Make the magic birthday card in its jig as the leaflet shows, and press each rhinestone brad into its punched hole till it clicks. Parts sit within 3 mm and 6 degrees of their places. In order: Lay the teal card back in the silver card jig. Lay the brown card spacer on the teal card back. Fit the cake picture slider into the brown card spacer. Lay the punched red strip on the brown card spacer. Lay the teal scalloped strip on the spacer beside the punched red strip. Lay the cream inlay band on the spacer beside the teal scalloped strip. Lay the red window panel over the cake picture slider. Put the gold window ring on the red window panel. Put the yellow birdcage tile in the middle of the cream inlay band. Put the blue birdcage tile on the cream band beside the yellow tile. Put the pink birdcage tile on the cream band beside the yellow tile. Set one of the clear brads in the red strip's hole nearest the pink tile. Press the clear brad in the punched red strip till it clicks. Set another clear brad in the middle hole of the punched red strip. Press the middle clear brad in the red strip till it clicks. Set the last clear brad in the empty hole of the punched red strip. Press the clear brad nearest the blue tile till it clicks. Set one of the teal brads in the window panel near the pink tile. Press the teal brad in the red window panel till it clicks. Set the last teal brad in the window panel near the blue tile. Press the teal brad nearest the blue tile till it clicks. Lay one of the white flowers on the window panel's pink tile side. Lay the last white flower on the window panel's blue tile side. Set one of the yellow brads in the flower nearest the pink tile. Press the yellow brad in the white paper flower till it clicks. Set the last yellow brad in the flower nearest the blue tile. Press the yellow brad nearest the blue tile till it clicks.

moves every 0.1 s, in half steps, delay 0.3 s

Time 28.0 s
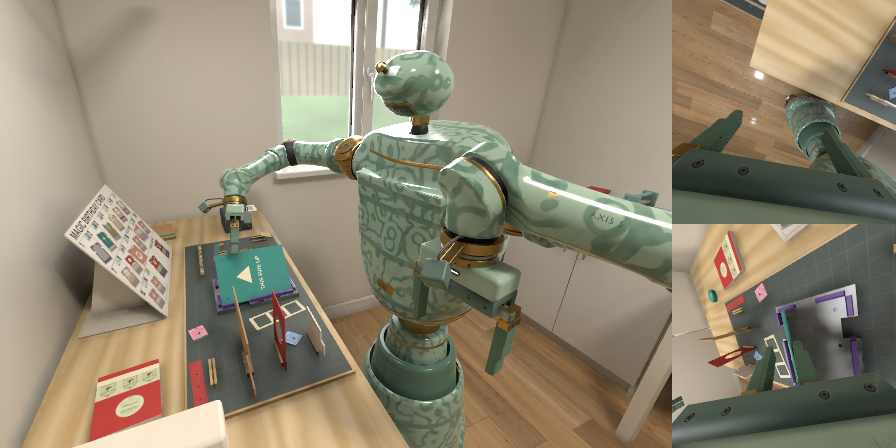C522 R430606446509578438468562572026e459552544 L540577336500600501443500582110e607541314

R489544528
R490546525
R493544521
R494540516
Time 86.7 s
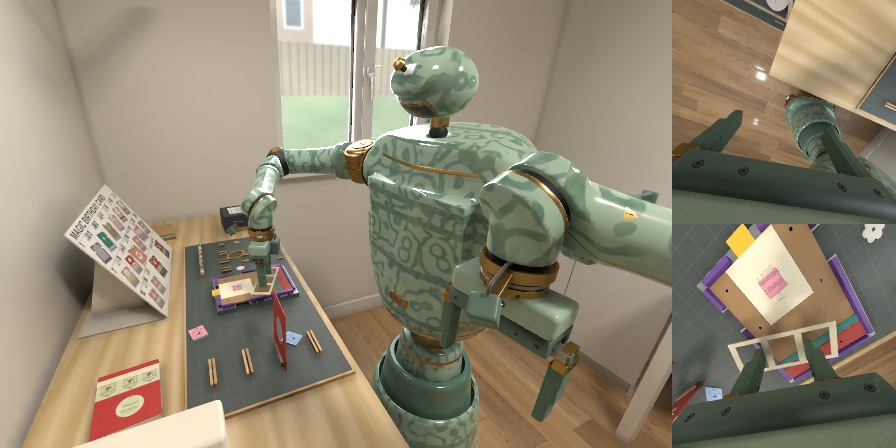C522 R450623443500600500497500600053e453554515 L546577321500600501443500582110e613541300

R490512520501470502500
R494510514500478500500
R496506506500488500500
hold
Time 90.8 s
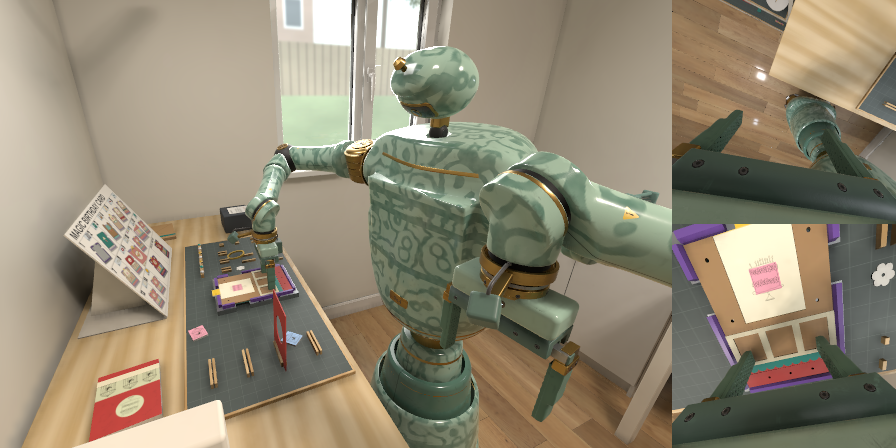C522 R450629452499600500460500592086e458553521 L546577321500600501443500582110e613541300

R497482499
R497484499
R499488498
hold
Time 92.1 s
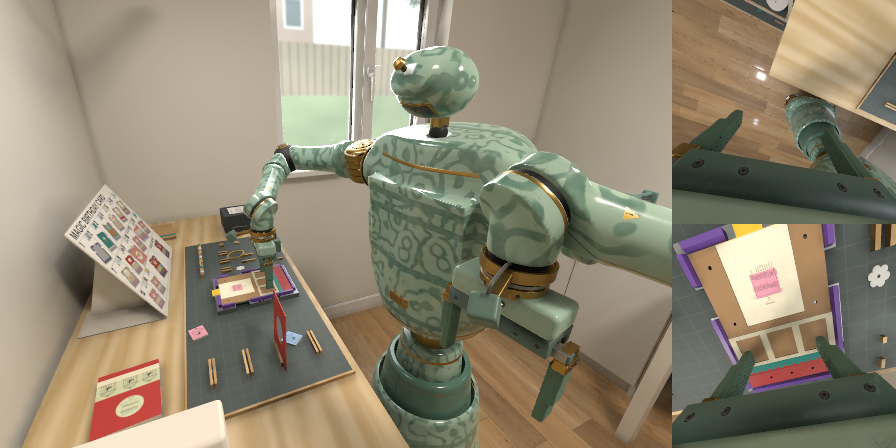C522 R449629452499600500462500593086e458553521 L546577321500600501443500582110e613541300

R504500503
hold
hold
hold
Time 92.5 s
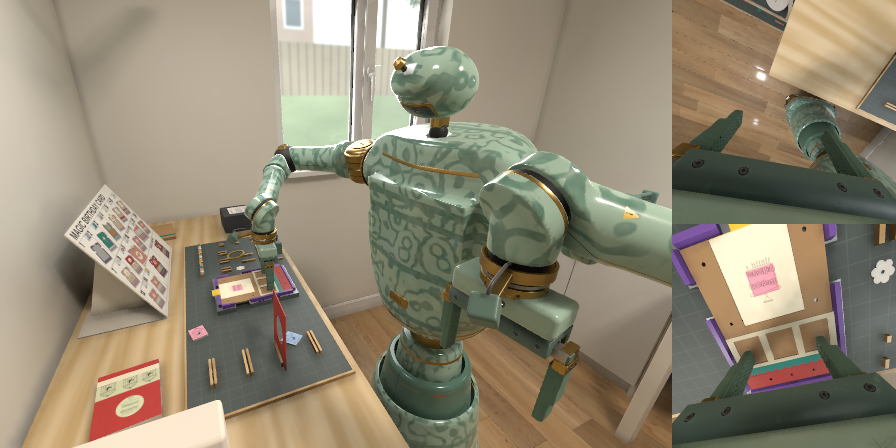C522 R450630452499600500463500593086e458553521 L546577321500600501443500582110e613541300

R499496498
R496492497
R499478494500494500500
R504464489498486501497
R508458476497476499500
R513460463499468498497
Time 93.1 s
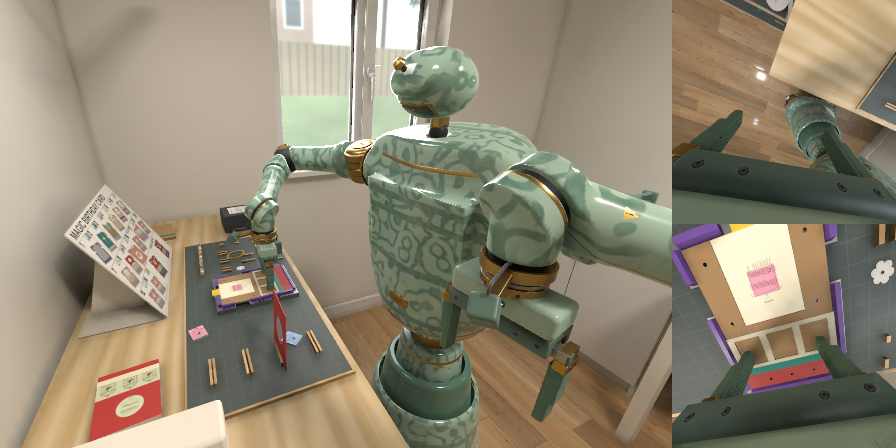C522 R450629452499600500463500593086e458553521 L546577321500600501443500582110e613541300

R517464452500464500500
R519468448498462501497
R519468448497462499500e472488456
R520468450497464499497
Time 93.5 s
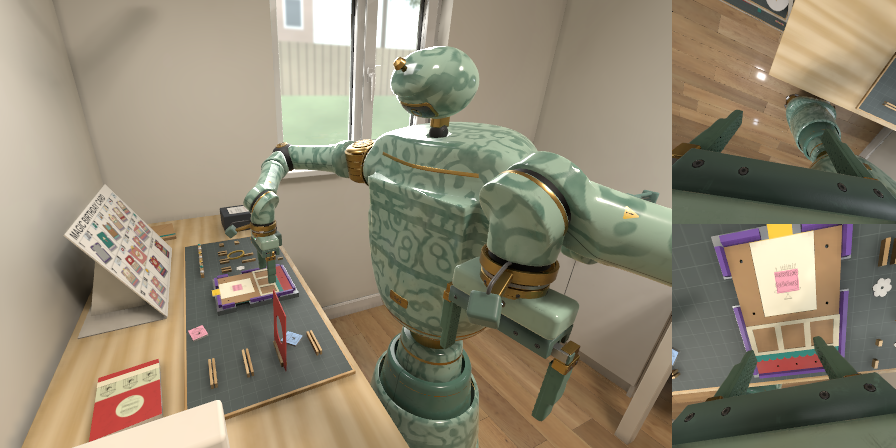C522 R451621447500600499449501586079e456552519 L546577322500600501443500582110e613541300

R519468448498464501500
R519468448498464501497
R519468448496462500500
R518468449496462500497
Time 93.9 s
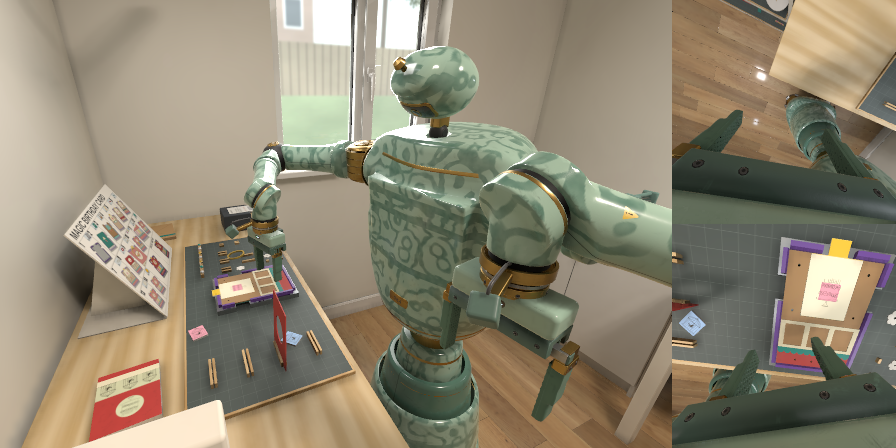C522 R455615437500600498427501569073e450550510 L546577321500600501443500582110e613541300

R518468449497464499500
R519466448498464501497
R519468448498464501500
R519468448497464499497
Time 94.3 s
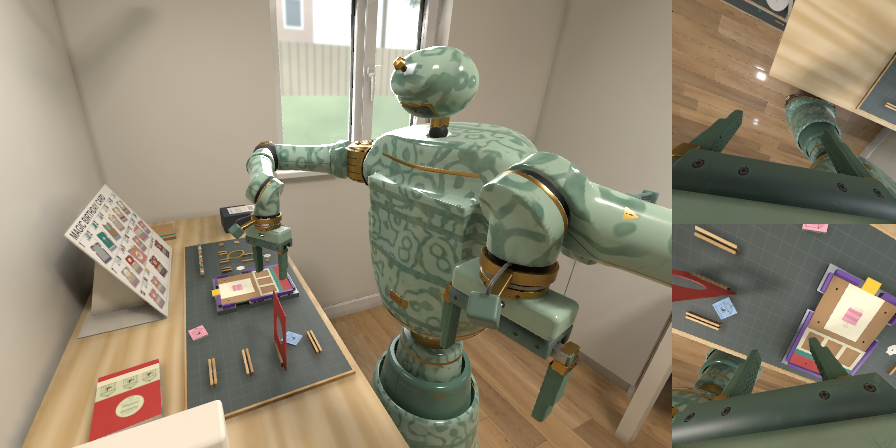C522 R459608426500600496411502546067e446548499 L546577321500600501443500582110e613541300

R519468448497462499500
R519470448496462502497
R519476447496464502500
R516482446496464500497
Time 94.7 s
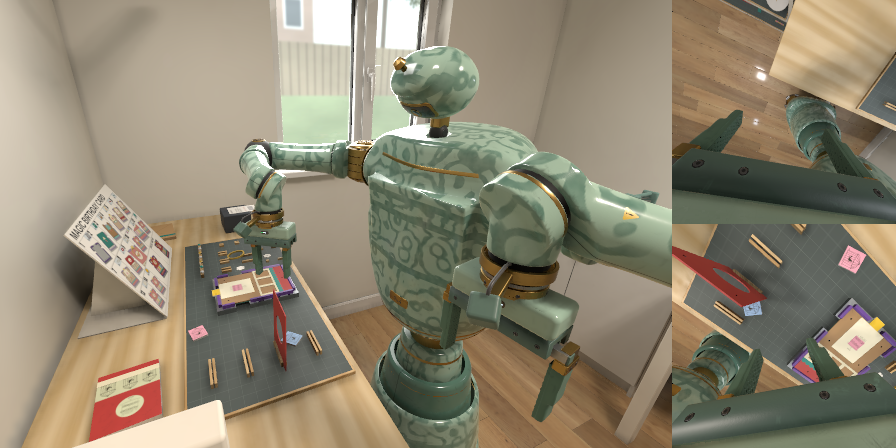C522 R463601415501600495402502522061e443544488 L546577321500600501443500582110e613541300

R515488444496464500500
R516494441496464502497
R515496439496464502500
R513498440496464502497
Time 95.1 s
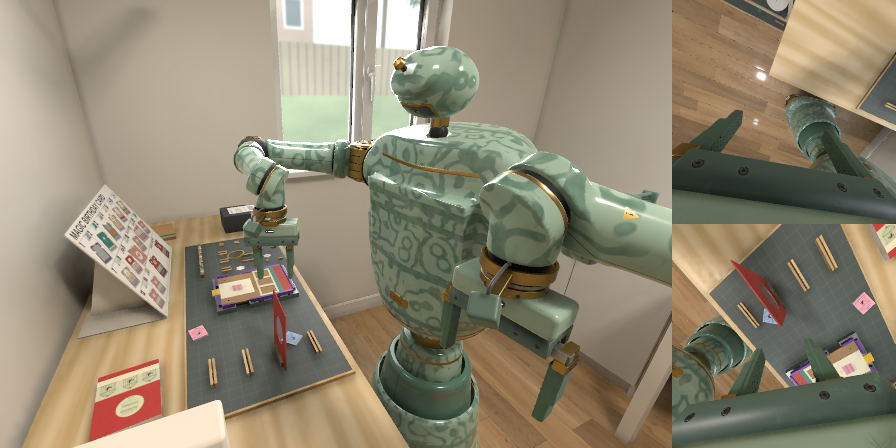C522 R467596404502600494400502494055e441541476 L546577321500600501443500582110e613541300

R512500452496470502500
R508500467498480501497
R506498484498490501500
R502498495498496501497
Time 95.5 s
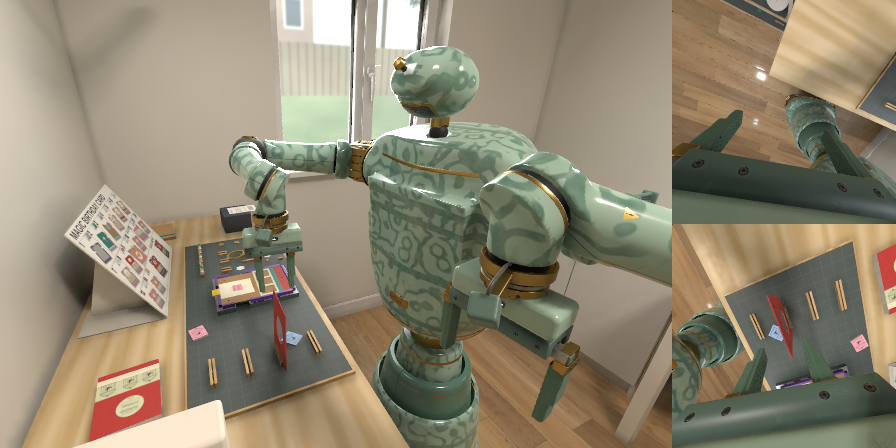C522 R470595391503600493405501468049e442539463 L546577321500600501443500582110e613541300

hold
R501500502500500500497
R501500502
R501500502500500500497
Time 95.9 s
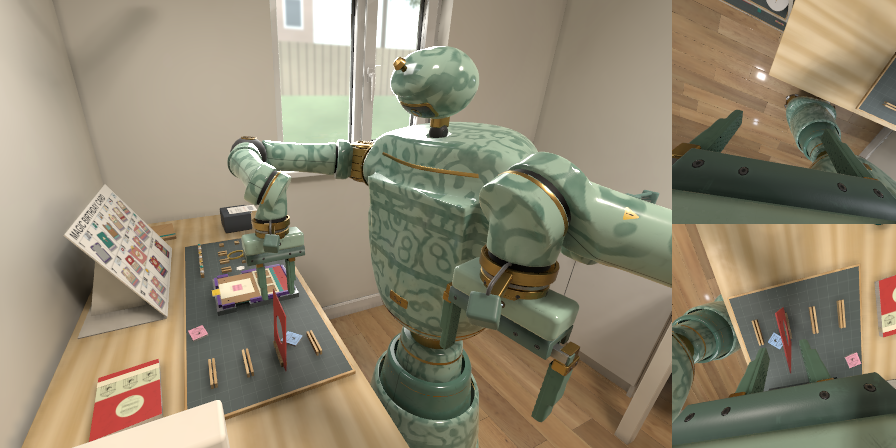C522 R471595386503600492409500459043e443539459 L546577321500600501443500582110e613541300

hold
R500498500500500500497
hold
R500498500500500500497
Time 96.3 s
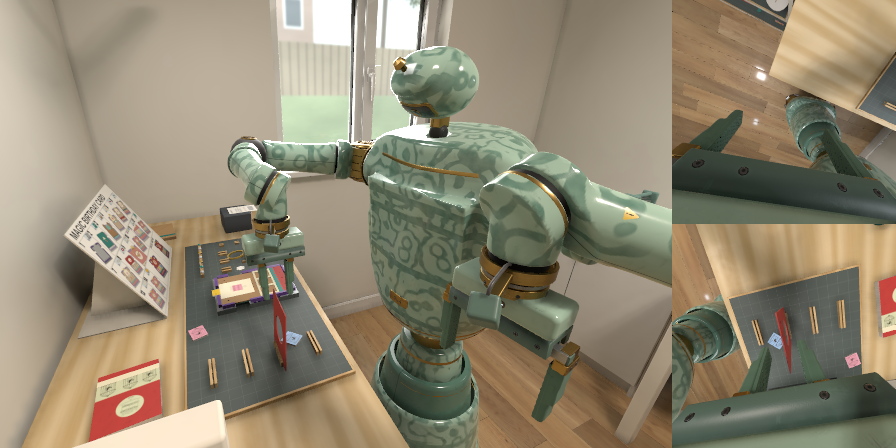C522 R471596386503600492409500459037e443539459 L546577321500600501443500582110e613541300

R501500502
R501500502500500500495
R501510502
R503520501
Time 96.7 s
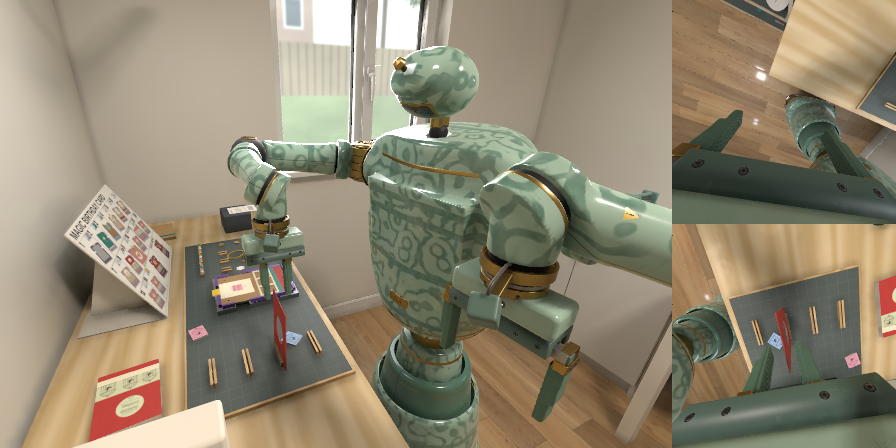C522 R471595386503600492409500459031e443539459 L546577321500600501443500582110e613541300

R504528503498502501500
R502528504
R499524503
R500516500
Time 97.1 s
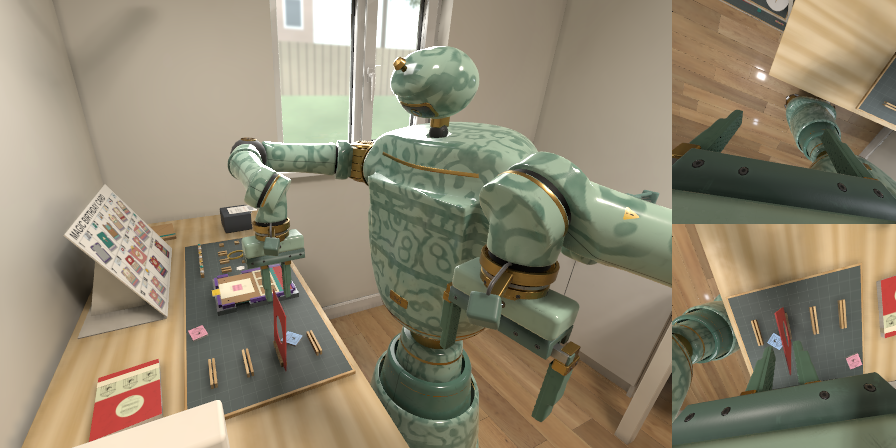C522 R471598386503600492409500459026e443540459 L546577321500600501443500582110e613541300

R500508500
hold
hold
R501498502500500500474
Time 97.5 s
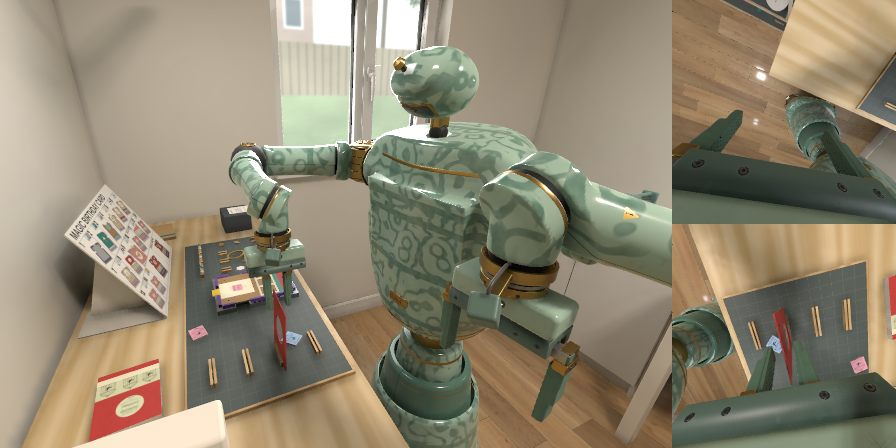C522 R471603387503600492409499459026e443543459 L546577321500600501443500582110e613541300

hold
hold
hold
R503500501
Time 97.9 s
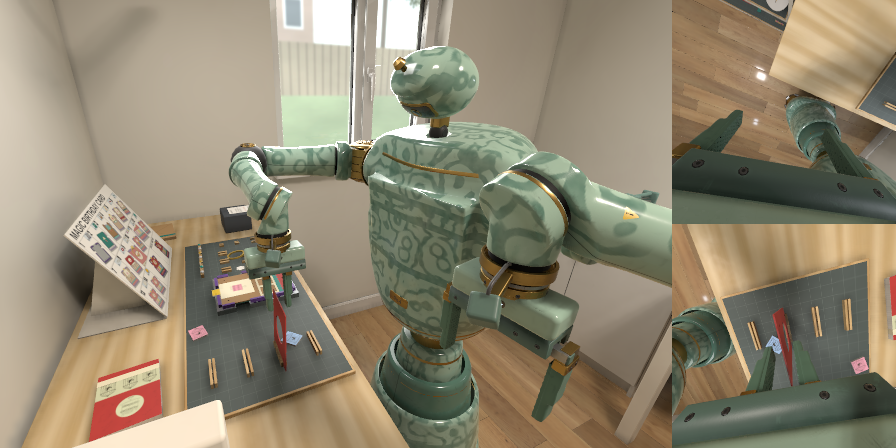C522 R471603387503600492409499459006e443543459 L546577321500600501443500582110e613541300

hold
hold
R503490501
R503478501
R500468504501502497500
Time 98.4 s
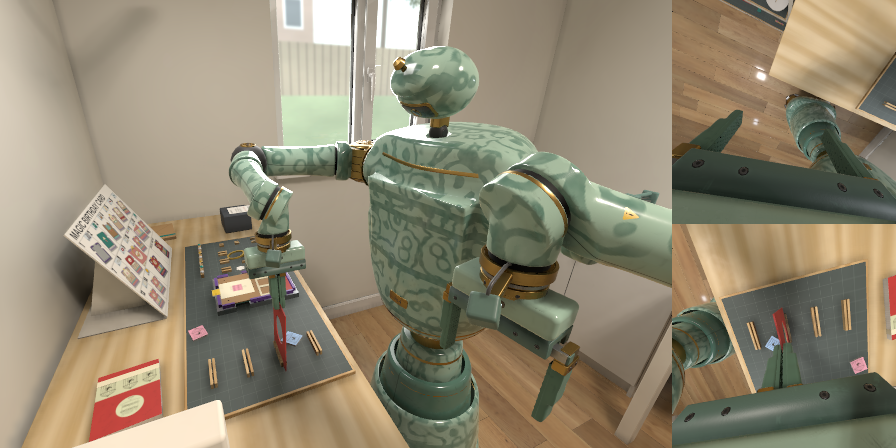C522 R471603387502600491409498459001e443543459 L546577321500600501443500582110e613541300

R496464511500506496500
R486472522497516493500
R476484534494524492500
R472494543491530491500
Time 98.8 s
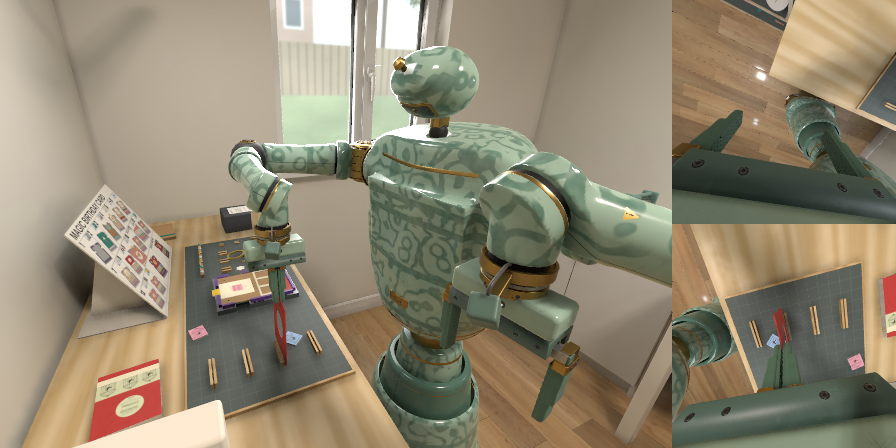C522 R471598387503600491408499460001e443541459 L546577321500600501443500582110e613541300

R471498545490534489500
R469500546490534489500
R467500547492534488500
R467500547493534490500
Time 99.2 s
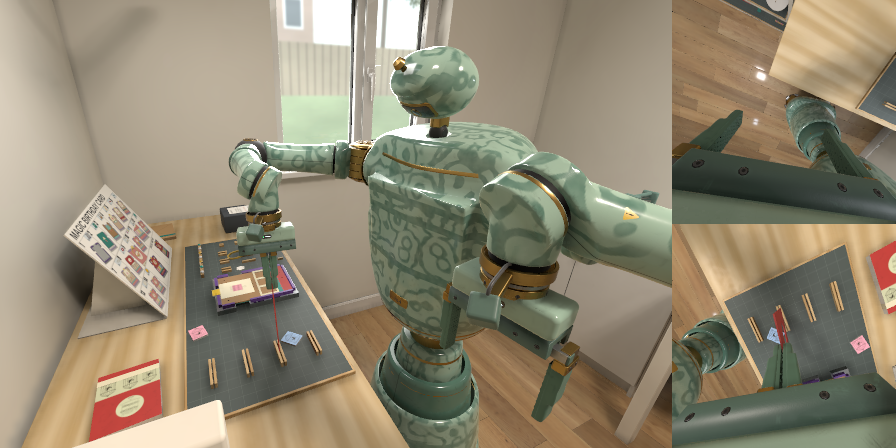C522 R466595394507599485403503477001e442541470 L546577321500600501443499582110e613541300

R469498546491534491500
R469498546490534489500
R470500548490534489500
R469500546492534488500
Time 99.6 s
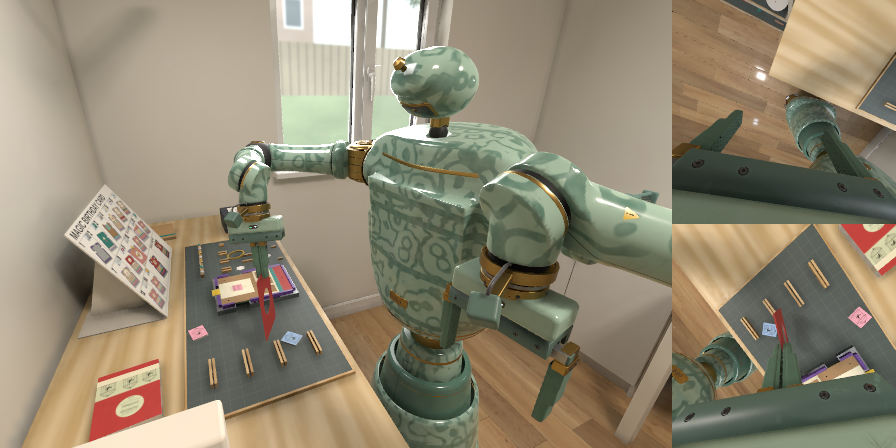C522 R459596404510597477401510502001e442545487 L546577321500600501443499582110e613541300

R469500546492534488500
R469502546491532486500
R469502546492532484500
R467504547494532483500
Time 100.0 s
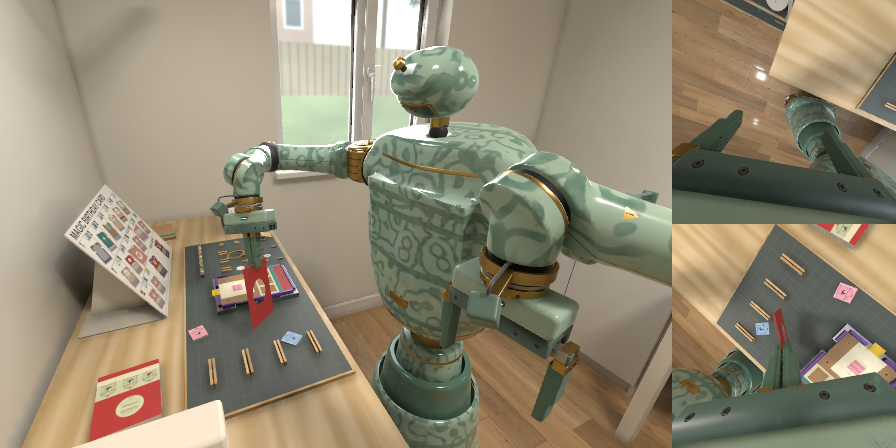C522 R453595413511594468405520525001e447548502 L546577321500600501443499582110e613541300

R469504546493530481500
R469504546493530481500
R469504546493530481500
R469506546493530481500
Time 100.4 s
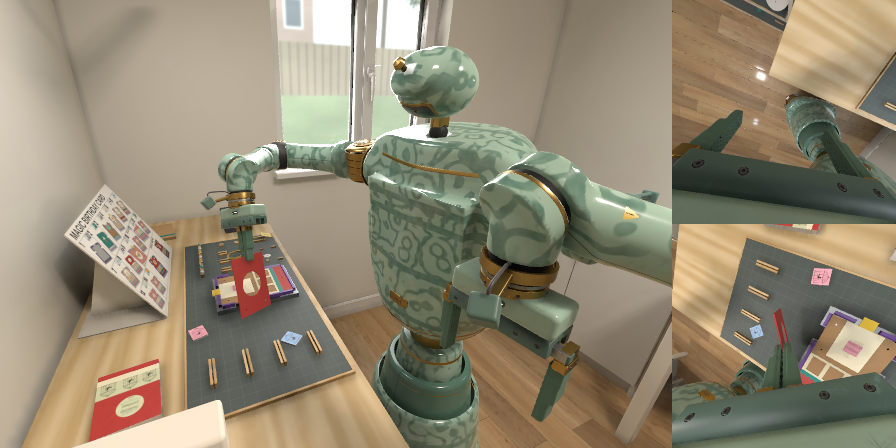C522 R446596423513591460417532545001e453549515 L546577321500600501443499582110e613541300

R469506546492530479500
R469504546492530479500
R469504546493530481500
R469506546493530481500
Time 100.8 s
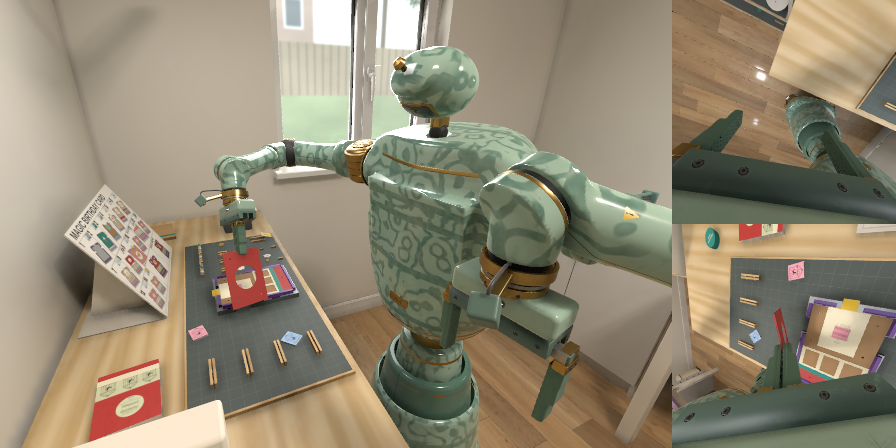C522 R438598434517585451436547561001e462548526 L546577321500600501443499582110e613541300

R470504543493530481500
R475504536495524485500
R482502527497516490500
R491500513499508494500
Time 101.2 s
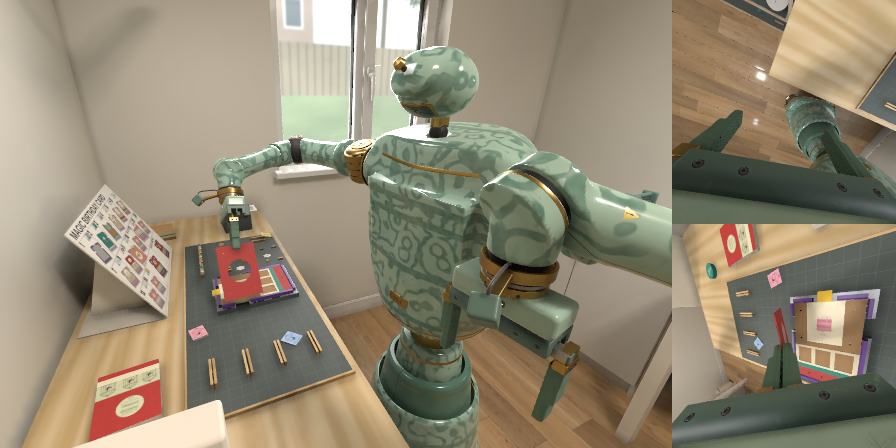C522 R432599442517581444456557569001e466547531 L546577321500600501443499582110e613541300

hold
hold
R502506499
R504514498
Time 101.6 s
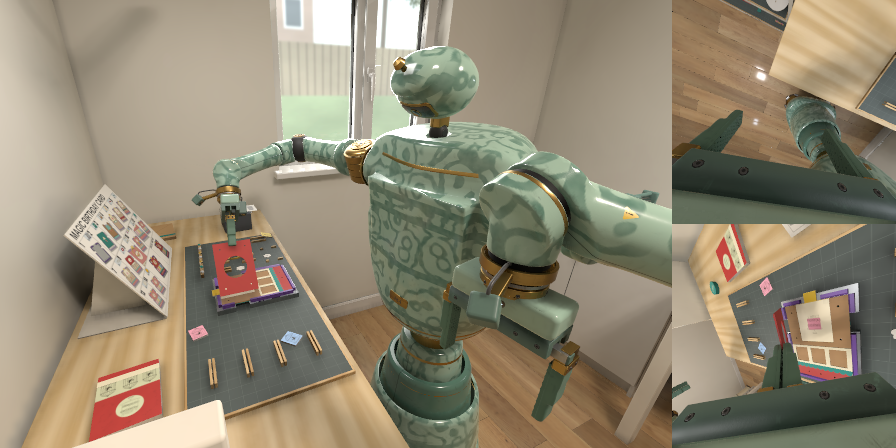C522 R429599447517578440467562572001e469546533 L546577321500600501443500582110e613541300

R504518498499502498500
R504518498501502497500
R504516498
R502514499
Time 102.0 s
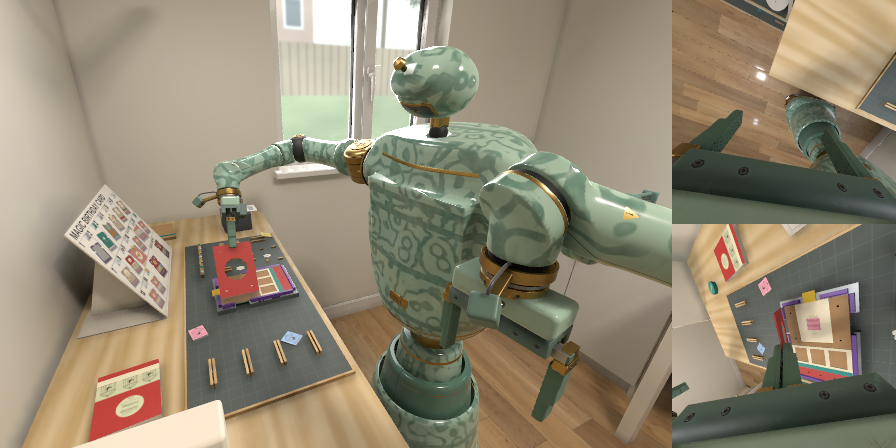C522 R429601446517578440467562572001e468547533 L546577321500600501443500582110e613541300

R502508499
R500504500500500500525
R500502500
hold
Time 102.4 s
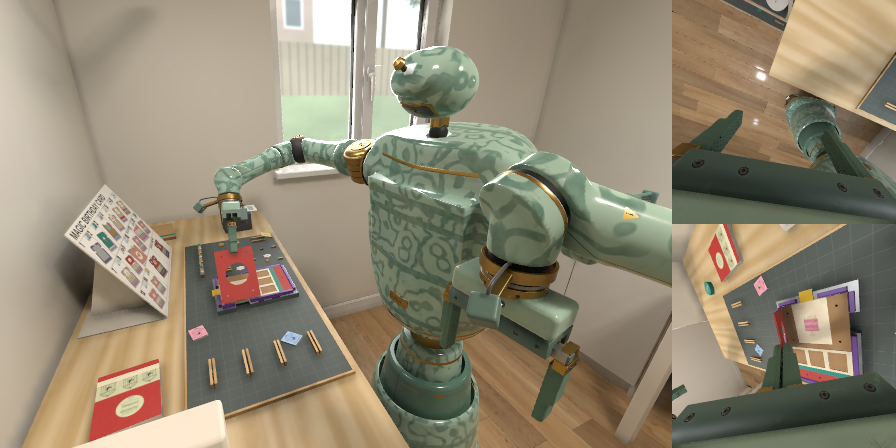C522 R430604446517579441469561572001e468547532 L546577321500600501443500582110e613541300

hold
hold
R498506505
R495516513
R493530521
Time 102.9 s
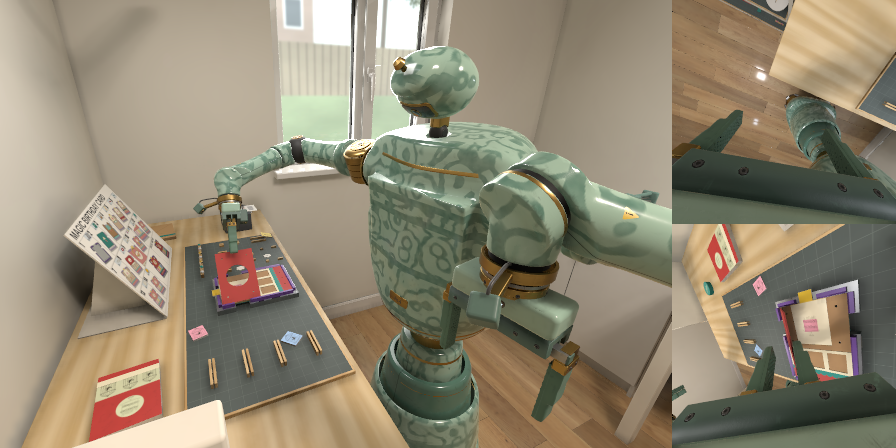C522 R430605446517579441469562572026e468548532 L546577321500600501443500582110e613541300

R491540527
R489544528
R490544525
R492544520
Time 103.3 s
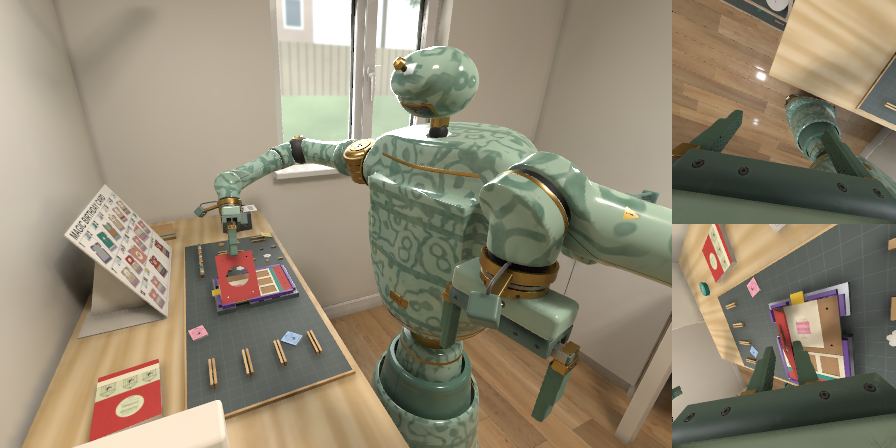C522 R428610449517579441469562572026e468548532 L546577321500600501443500582110e613541300

R494542516
R496536511
R497530508
R497524508
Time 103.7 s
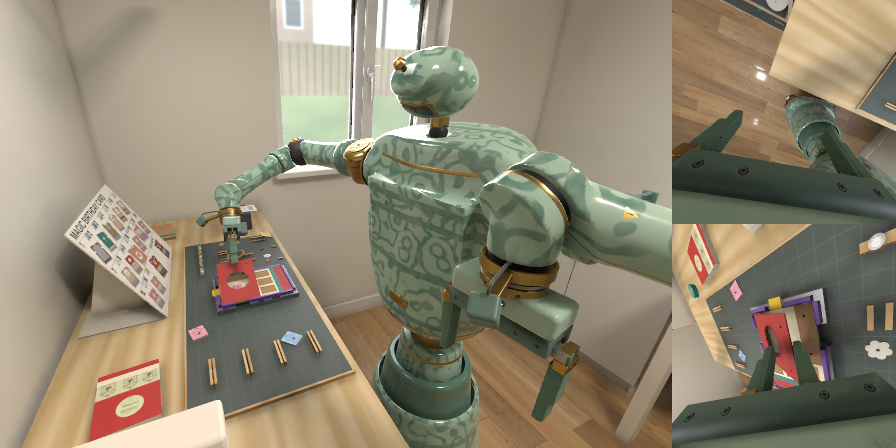C522 R426619454518578441469562572026e468549532 L546577321500600501443500582110e613541300

R497520508
R497514508
R496508511
R496504511
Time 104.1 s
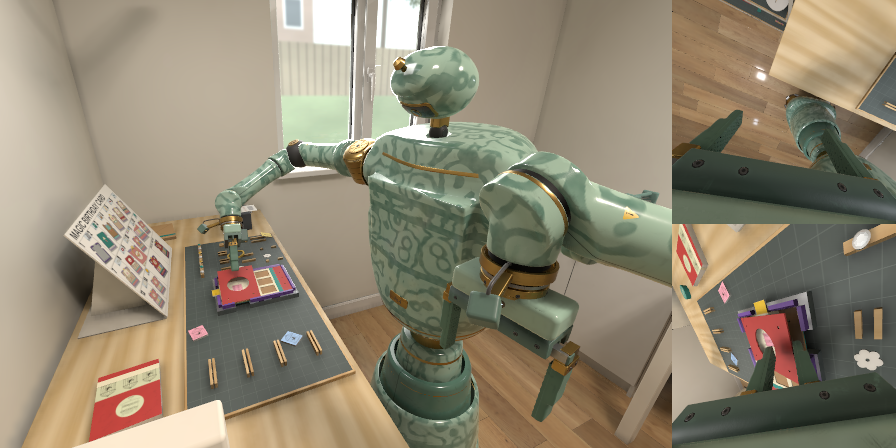C522 R426625456517578441469562572026e467551531 L546577321500600501443500582110e613541300

R496502511
R496498511
R496492511
hold
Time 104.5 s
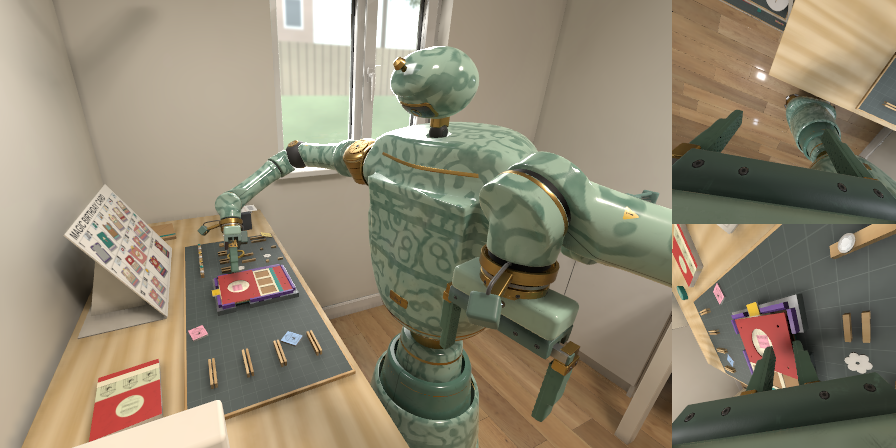C522 R425627457517578441469562572026e466551531 L546577321500600501443500582110e613541300

hold
hold
R496486515508496503500
R492474533518492505508
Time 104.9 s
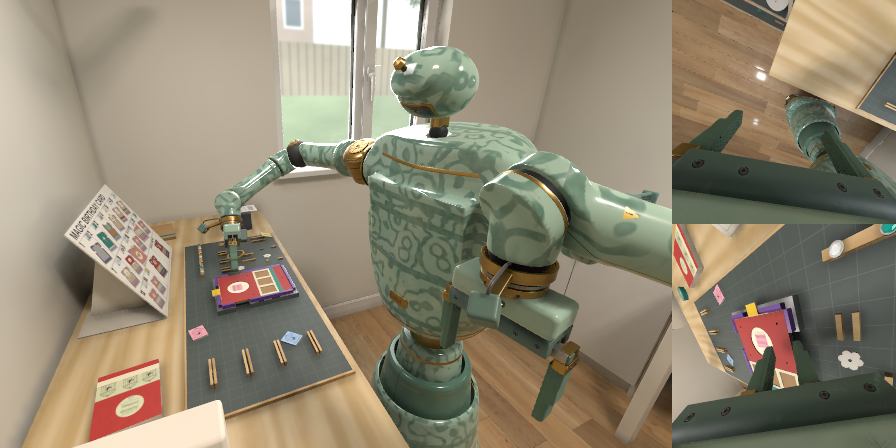C522 R424626459517579441469562572026e467551531 L546577321500600501443500582110e613541300

R485478552525490506500
R480492565529488506509
R478498573529486506500
R477500576531486505508
